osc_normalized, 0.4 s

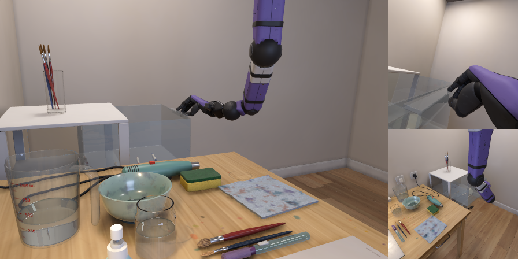R 380 135 95, 53 64 -55, 72 -1 69, 3, tips 9 37 120, 23 61 123, 5 48 117, -12 50 120, -28 88 105. Camera -819 601 327, 89 -39 -23, -40 -92 2

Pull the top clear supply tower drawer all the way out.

[-0.002, -0.295, 0.007, 0.000, 0.000, 0.000, 1.00, 0.006, 0.003, -0.005, 0.000, 0.000, 0.000, 0.000, 0.000, 0.000, 0.000, 0.000, 0.000, 0.000, 0.000, 0.000]
